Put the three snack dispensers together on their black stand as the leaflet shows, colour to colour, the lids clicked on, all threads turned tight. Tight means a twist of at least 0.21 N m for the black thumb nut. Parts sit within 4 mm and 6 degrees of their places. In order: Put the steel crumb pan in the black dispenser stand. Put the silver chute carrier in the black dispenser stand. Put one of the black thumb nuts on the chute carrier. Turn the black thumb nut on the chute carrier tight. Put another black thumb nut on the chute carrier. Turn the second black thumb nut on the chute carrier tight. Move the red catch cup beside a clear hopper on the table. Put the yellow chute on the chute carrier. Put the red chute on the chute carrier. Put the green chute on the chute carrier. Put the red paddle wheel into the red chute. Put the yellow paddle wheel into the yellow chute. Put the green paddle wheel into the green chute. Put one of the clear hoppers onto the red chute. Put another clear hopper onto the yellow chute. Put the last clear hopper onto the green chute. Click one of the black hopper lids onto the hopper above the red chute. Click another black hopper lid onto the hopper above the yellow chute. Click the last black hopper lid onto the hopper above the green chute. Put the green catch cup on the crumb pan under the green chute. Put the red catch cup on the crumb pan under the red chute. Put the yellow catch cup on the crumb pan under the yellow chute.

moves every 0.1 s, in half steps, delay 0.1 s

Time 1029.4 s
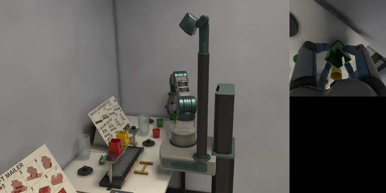C516 R552694787500600500589500454072t500454658i535500662m500546658r465500662e556606718

R499482498500498500500
R496466495501496502500
R491452486500490500500
R482440468500478500500
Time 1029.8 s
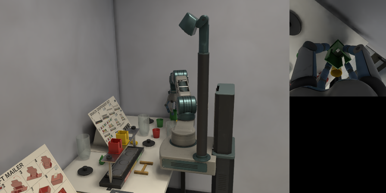C516 R552687786500600500590500457072t500454658i535500662m500546658r465500662e556602716

R468434446500464500500
R459434426500450500500
R449436412498440501500e498432424
R444442403497434499500e499440420
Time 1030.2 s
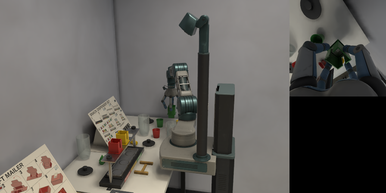C516 R543673771500600501600501491072t500454658i535500662m500546658r465500662e555587702

R445448399497434499500
R441454400498432501500
R441458400498432501500
R443460399497432499500
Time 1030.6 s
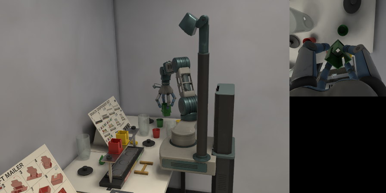C516 R531663750500600501592500540072t500454658i535500662m500546658r465500662e554576684

R441462400497432499500
R439466401497432499500
R441468400498432501500e516486443
R441470400498432501500
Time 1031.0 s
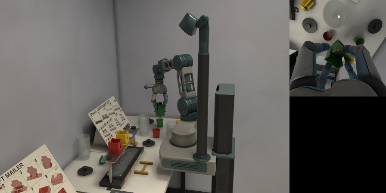C516 R520657731500600501566499575072t500454658i535500662m500546658r465500662e555572672

R443472399497432499500
R439474401497432499500
R439474401497432499500
R442476402498432501500
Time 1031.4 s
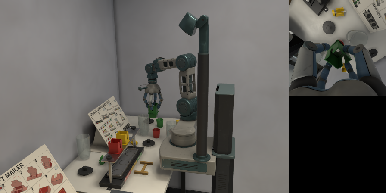C516 R506650707500600501515499599072t500454658i535500662m500546658r465500662e560570660

R441478400497432499500
R441482400497432499500
R439484401497432499500
R441486400498430501500
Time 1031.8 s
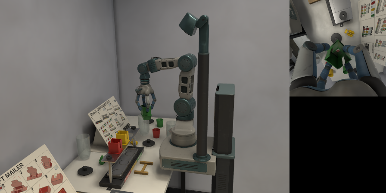C516 R495647688500600501471499596072t500454658i535500662m500546658r465500662e561570658

R441488400498430501500
R441490400497432499500
R439494401497434499500
R442502404498436501500
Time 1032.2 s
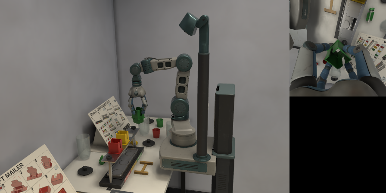C516 R481644664500600501423500564072t500454658i535500662m500546658r465500662e553570660

R447510411498438501500
R456520424498448501500
R465528443500460500500
R480532467500476500500
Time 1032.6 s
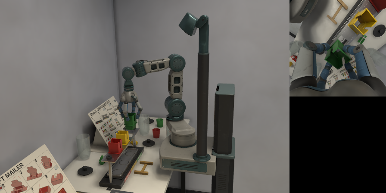C516 R472647649500600500406500533072t500454658i535500662m500546658r465500662e544570660

R490530484498490501500
R499520496
R502506499
hold
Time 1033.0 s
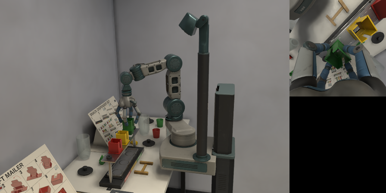C516 R471653645500600500403500526072t500454658i535500662m500546658r465500662e539570659

hold
R498508501
R497516503501500502500
R499520503
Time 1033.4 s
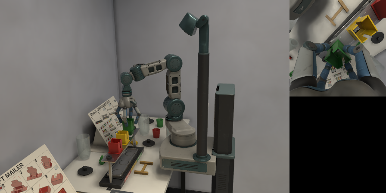C516 R470654645500600500403500526072t500454658i535500662m500546658r465500662e539570659

R500520500
R500520500
R500518500
R500518500
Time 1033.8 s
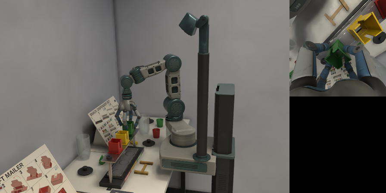C516 R470658646500600500403499526072t500454658i535500662m500546658r465500662e538570659

R500518500
R500516500
R500512500
hold
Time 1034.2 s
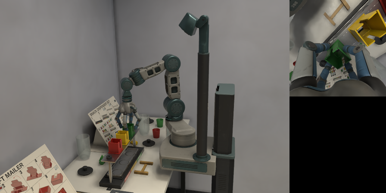C516 R470662645499600500403499526072t500454658i535500662m500546658r465500662e536570658

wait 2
Ri510500501r490500501
Ri511500501r489500501
Ri512500502r488500502
Ri506500499r494500499
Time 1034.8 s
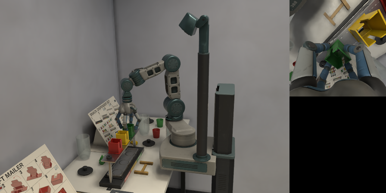C516 R470662645499600500403499526072t500454658i541500662m500546658r459500662e536570658

Ri505500498r495500498
Ri505500498r495500498
Ri505500498r495500498
Ri505500498r495500498
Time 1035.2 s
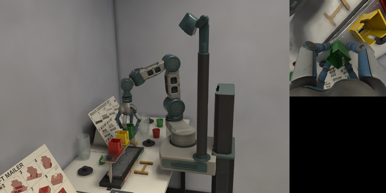C516 R470662645499600500403499526072t500454658i550500661m500546658r450500661e536570658

Ri505500498r495500498
Ri504500498r496500498
Ri504500498r496500498
Ri503500498r496500498
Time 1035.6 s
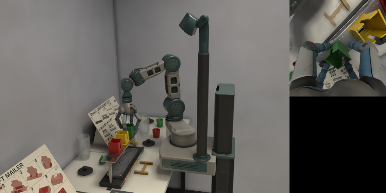C516 R470662645499600500403499526072t500454658i554500659m500546658r446500659e536570658

hold
R500494500
R500484500i501500500
R500468500
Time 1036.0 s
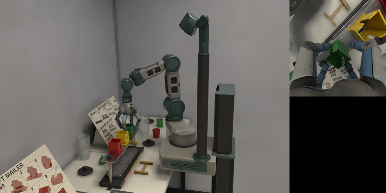C516 R470661645499600500403499526072t500454658i557500657m500546658r442500657e537570659

R501454502
R503446508500504500500
R507446514500508500500
R516458533499516498500
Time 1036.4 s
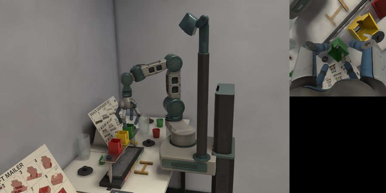C516 R470653646499600500404499527072t500454658i558500658m500546658r442500657e540570659

R523474551499526498500
R531490568500534500500
R537502574500536500500
R542510576502538499500
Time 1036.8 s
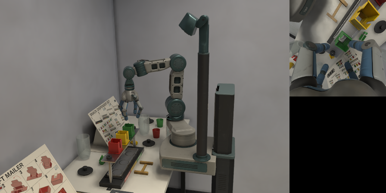C516 R475646656499600500410499543072t500454658i558500658m500546658r442500657e547570660

R542514576502538499500
R543518574500538500500
R545522571500540500500e524498502
R546524570502540499500
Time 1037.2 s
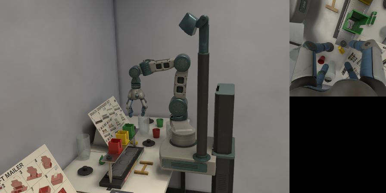C516 R485650675499600500428500570072t500454658i558500658m500546658r442500657e555570659

R550526569502538499500
R548528568500538500500
R551530567500538500500
R555532565500538500500
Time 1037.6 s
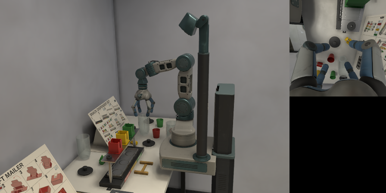C516 R496656690500600500452500588072t500454658i558500658m500546658r442500657e558570660

R555532563502538499500
R556534563502538499500
R558536562502540499500
R559538559500540500500
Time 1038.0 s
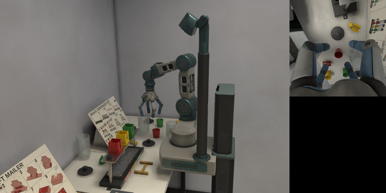C516 R508663704500600500479500598072t500454658i558500658m500546658r442500657e559570662

R561538557500538500500
R563540556502538499500e509506526
R566542555502538499500
R568546554503538501500
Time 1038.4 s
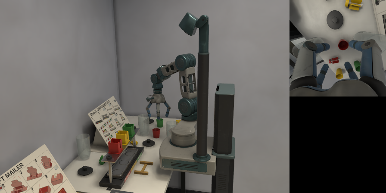C516 R519671715500600499504501600072t500454658i558500658m500546658r442500657e559571666

R566550553503538501500
R569554550500538500500
R570558547500538500500
R562560542502532499500
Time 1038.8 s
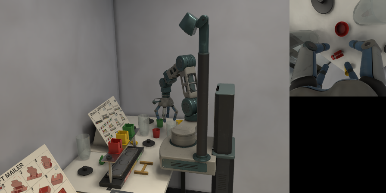C516 R536683727499600499536501593072t500454658i558500658m500546658r442500657e560575678

R549560531502526499500
R528552518502516499500
R509540507
R501522502
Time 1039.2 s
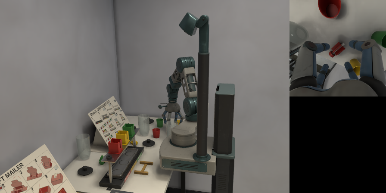C516 R545694733499600499551501586072t500454658i558500658m500546658r442500657e561578685

hold
hold
hold
hold
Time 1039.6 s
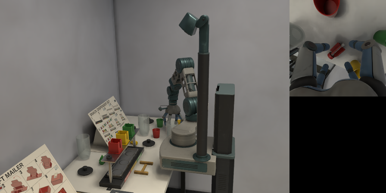C516 R545697733500600500551500586072t500454658i558500658m500546658r442500657e560579687

hold
R502508495
R504520492
R502526495
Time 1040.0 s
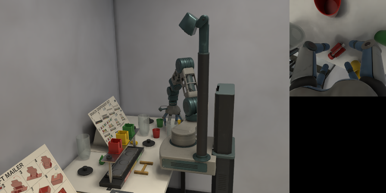C516 R545699733500600500551500586072t500454658i558500658m500546658r442500657e560579687

R501528497
R500528500
R500526500
R500522500
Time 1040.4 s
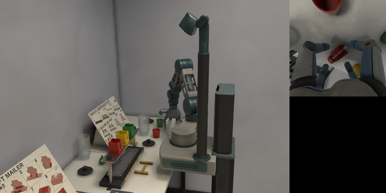C516 R545705732500600500551500586072t500454658i558500658m500546658r442500657e559582691

R500520500
hold
R500504500
hold
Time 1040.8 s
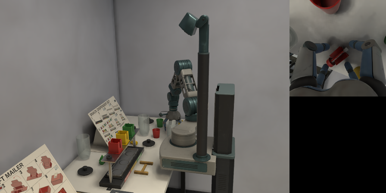C516 R545708732500600500551500586072t500454658i558500658m500546658r442500657e558584693

hold
Ri492500500r508500500
Rr507500500
Ri492500500r507500500
Ri493500500r506500500
Ri493500500r506500500
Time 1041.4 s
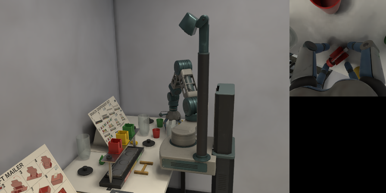C516 R545708732500600500551500586072t500454658i550500658m500546658r449500657e558584693

Ri494500500r506500500
Ri494500500r506500500
Ri493500500
Rr505500500
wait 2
R500492500r506500500
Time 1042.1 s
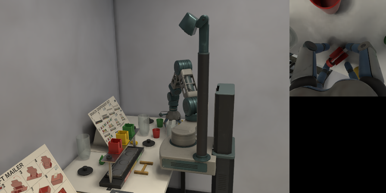C516 R545708732500600500551500586072t500454658i545500659m500546658r452500658e558584693

R500482500
R497464499
R494448494
R480432486e509472448
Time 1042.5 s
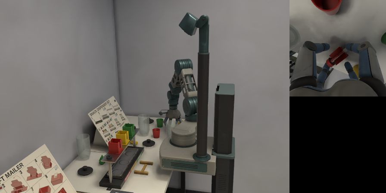C516 R545702732500600500551500586072t500454658i545500659m500546658r452500659e559580688

R465420479e506470439
R451416469500498500500e501470436
R436422459499496498500e496472440
R429430451497496499500
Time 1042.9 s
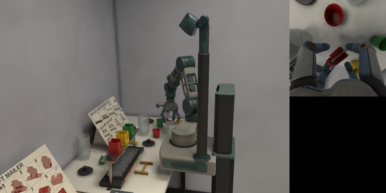C516 R537685727500600501550499587072t500454658i545500659m500546658r452500659e560573674

R425436446498496501500
R424442442498496501500
R423446438498496501500
R421452435498494501500
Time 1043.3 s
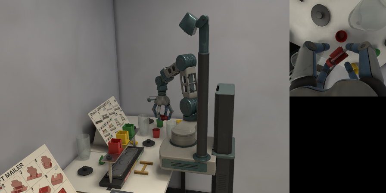C516 R523673717500600501548499588072t500454658i545500659m500546658r452500659e559571666

R423456432499494498500
R423458428499494498500
R424460425
R428464424498496501500
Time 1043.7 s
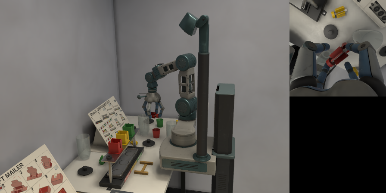C516 R505662700500600501544499590072t500454658i545500659m500546658r452500659e558570659

R431466421498494501500
R434468415498494501500
R436470415498494501500
R437472412498494501500
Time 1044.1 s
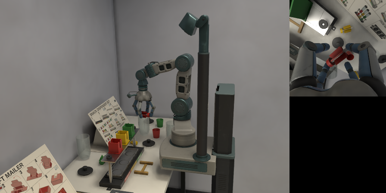C516 R492656684500600501541499591072t500454658i545500659m500546658r452500659e556570659

R440474409498494501500
R445478407
R447478406500496500500
R450480403500494500500
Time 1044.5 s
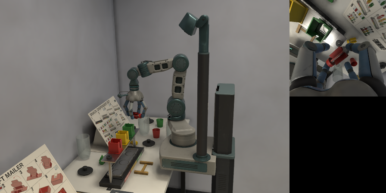C516 R479650665500600501538499593072t500454658i545500659m500546658r452500659e550570659

R454482400497494499500
R457486398498494501500
R459486398498494501500
R463488396498494501500
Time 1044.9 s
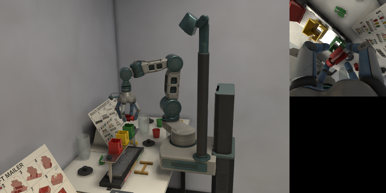C516 R468646640500600501533499594072t500454658i545500659m500546658r452500659e535570657

R467492395498494501500
R472496393500494500500
R474498392500494500500
R476504392498496501500
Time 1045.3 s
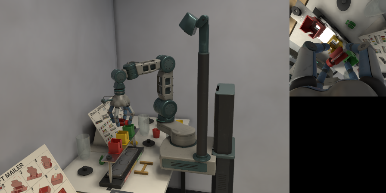C516 R462644620500600501530499595072t500454658i545500659m500546658r452500659e525570653

R480510397498496501500
R487518409498496501500e451510458
R491524427498496501500e462514465
R495530457
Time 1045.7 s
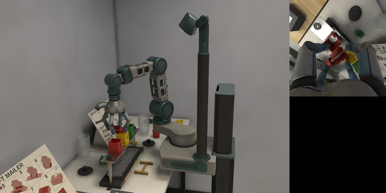C516 R458646598500600501527499596072t500454658i545500659m500546658r452500659e513571643

R496530478498498501500
R500520494
hold
R501500502
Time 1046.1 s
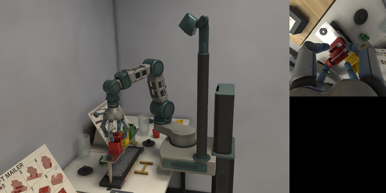C516 R457652592500600501526499597072t500454658i545500659m500546658r452500659e509572639

hold
R501502502
R499510503
R497522503
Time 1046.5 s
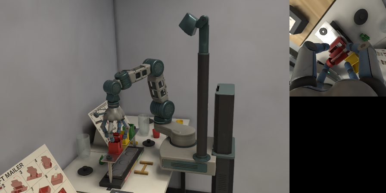C516 R457652592500600500526500597072t500454658i545500659m500546658r452500659e510572639

R496532501
R500536500
R502538499
R500536500
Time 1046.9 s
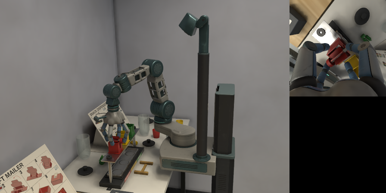C516 R457658592500600500526500597072t500454658i545500659m500546658r452500659e508573638

R498532501
R501528502
R500520500
R500512500
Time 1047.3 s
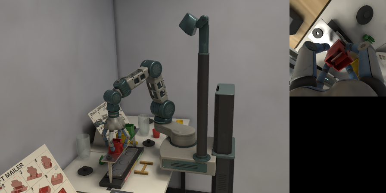C516 R457666592500600500526500597072t500454658i545500659m500546658r452500659e506574636

R500506500
hold
hold
Ri509500501r491500501
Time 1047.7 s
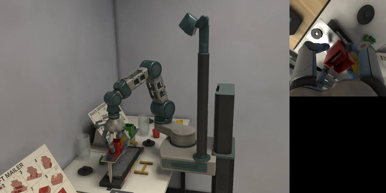C516 R457667592500600500526500597072t500454658i545500659m500546658r452500659e506574636

Ri510500501r490500501
Ri510500501
Ri506500499r495500499
Ri504500498r497500498
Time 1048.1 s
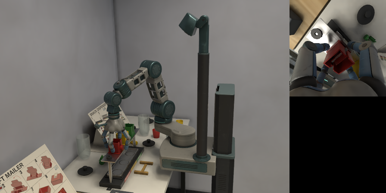C516 R457667592500600500526500597072t500454658i554500660m500546658r444500660e506574636

Ri503500498
Rr500500499
hold
hold
R500494500
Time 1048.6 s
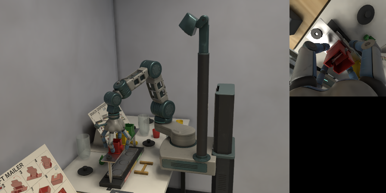C516 R457667592500600500526500597072t500454658i558500658m500546658r442500658e506574636

R500484500
R500470500
R501456502
R501440502
